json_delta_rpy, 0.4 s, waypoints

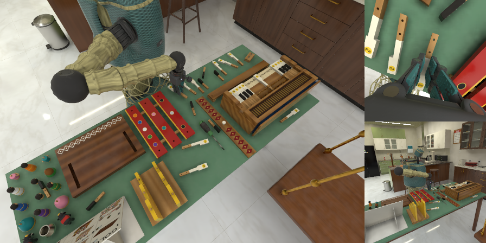R 478 -211 42, 0 1 -100, -15 -99 0, 13. Base. Camera 873 -785 890, -27 41 -87, 85 53 -1

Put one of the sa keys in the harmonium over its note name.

{"arm": {"position": {"x": 33.6, "y": 26.3, "z": 72.5}, "rotation": {"roll": 0.1, "pitch": 0.2, "yaw": -1.6}, "grip": 0.05}}
